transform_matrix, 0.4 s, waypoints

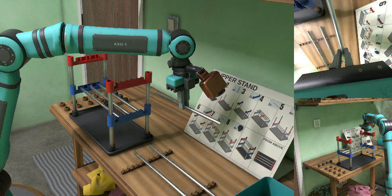R 803 -157 212, 12 0 -99, 93 36 11, 11. Base. Camera 428 -1048 671, 23 88 -41, 97 -25 2
matrix: -0.354 0.927 0.122 0.803 0.934 0.357 -0.003 -0.157 -0.046 0.113 -0.993 0.212; gripper: 0.011
base: 0.000 0.000 0.000

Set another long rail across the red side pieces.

matrix: -0.352 0.897 0.267 0.757 0.933 0.358 0.027 -0.032 -0.071 0.259 -0.963 0.299; gripper: 0.000
